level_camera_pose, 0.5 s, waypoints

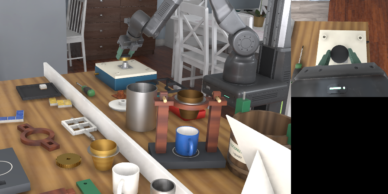R -82 496 1911, -32 83 45, 81 0 58, 57. Base. Camera 1403, 1 34 94, 100 -4 0
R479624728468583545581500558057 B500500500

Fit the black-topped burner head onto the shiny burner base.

R480625728468583546582500558047
